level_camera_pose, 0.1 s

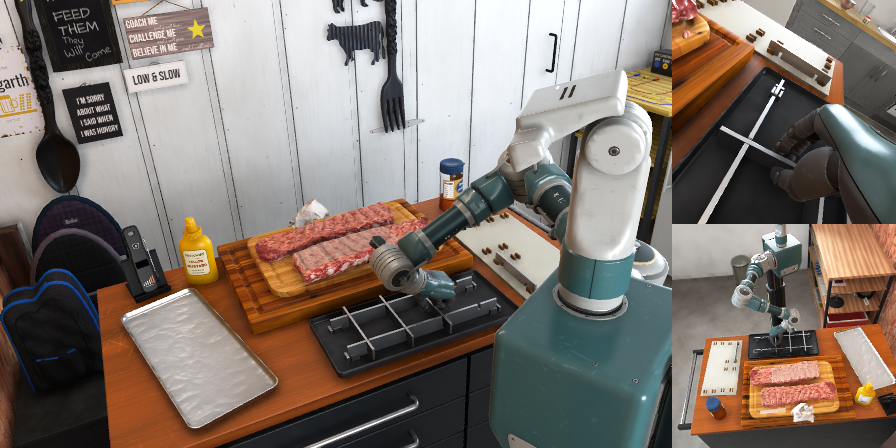R 154 799 1035, 1 98 22, 92 -9 38, 2, tips 14 38 124, 24 55 126, 6 55 126, -10 43 56, -22 42 51. Base. Camera 826, -4 48 88, 100 8 0
R538700509501598522592491538002t500500500i500500500m500500500r500500500l500500500 B500500500

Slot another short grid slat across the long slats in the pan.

R538700509501598522592491538006t500498500i500503500m500503500
